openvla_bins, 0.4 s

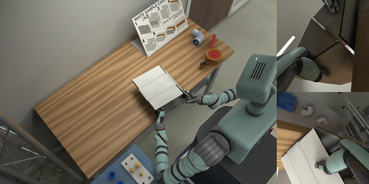R 275 -1 1530, -57 -70 43, -52 71 47, 0, tips 14 32 104, 18 44 106, 3 40 104. L 94 80 1492, -57 -71 42, -52 71 48, 0, tips 12 -33 104, 18 -41 105, 5 -47 104. Base. Camera 1419, -4 -49 -87

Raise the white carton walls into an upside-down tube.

132 125 129 101 94 149 1 128 128 128 128 128 128 128 128 128 133 125 129 101 95 149 0 128 128 128 128 128 128 128 128 128 128 128 128
